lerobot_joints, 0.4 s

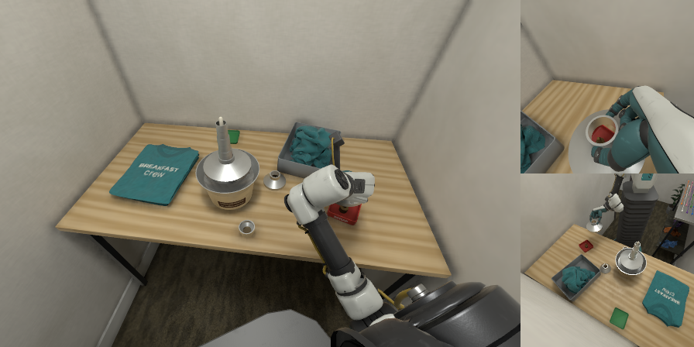R joints 0 17 123 -38 -104 120, 371 -439 275, 63 -33 -71, -47 -88 -1, 28, tips 15 17 124, 14 76 125, 6 45 63, -10 42 56, -22 42 51. Torso joints 447. Base. Head -23 46. Camera 65 -36 751, 64 -27 -72, -39 -92 0
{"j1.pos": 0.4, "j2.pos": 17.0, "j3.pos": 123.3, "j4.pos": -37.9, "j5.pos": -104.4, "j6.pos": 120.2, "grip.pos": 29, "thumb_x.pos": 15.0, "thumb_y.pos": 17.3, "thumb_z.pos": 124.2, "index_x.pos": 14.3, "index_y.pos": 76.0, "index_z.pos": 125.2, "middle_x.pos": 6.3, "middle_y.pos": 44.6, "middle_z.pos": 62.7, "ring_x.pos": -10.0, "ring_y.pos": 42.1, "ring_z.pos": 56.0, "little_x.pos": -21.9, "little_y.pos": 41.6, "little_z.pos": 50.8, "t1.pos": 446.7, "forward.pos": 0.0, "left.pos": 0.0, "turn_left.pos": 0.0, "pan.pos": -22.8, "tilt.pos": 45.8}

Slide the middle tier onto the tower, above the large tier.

{"j1.pos": 16.5, "j2.pos": 5.2, "j3.pos": 123.8, "j4.pos": -44.7, "j5.pos": -103.7, "j6.pos": 97.3, "grip.pos": 13, "thumb_x.pos": 15.9, "thumb_y.pos": 40.0, "thumb_z.pos": 119.2, "index_x.pos": 17.6, "index_y.pos": 54.4, "index_z.pos": 120.4, "middle_x.pos": 6.3, "middle_y.pos": 44.7, "middle_z.pos": 62.6, "ring_x.pos": -10.1, "ring_y.pos": 42.7, "ring_z.pos": 56.0, "little_x.pos": -21.4, "little_y.pos": 41.1, "little_z.pos": 51.1, "t1.pos": 446.8, "forward.pos": -0.1, "left.pos": 0.0, "turn_left.pos": 0.0, "pan.pos": -22.8, "tilt.pos": 45.8}
